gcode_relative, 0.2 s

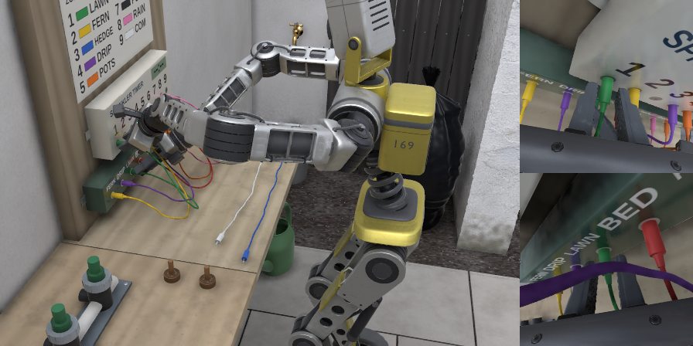R 601 119 91, 69 47 -55, 4 -79 -61, 21. L 599 178 208, 72 -27 -63, 3 -90 43, 21. Base. Camera -68 1314 909, 23 -82 -53, -96 -27 0

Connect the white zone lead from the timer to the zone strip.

T1 G91 G1 X-10.9 Y-7.1 Z8.9 A-0.2 B0.1 C-0.3 S26.4
T2 G91 G1 X-12.0 Y4.1 Z9.5 A0.3 B-0.1 C0.4 S21.4
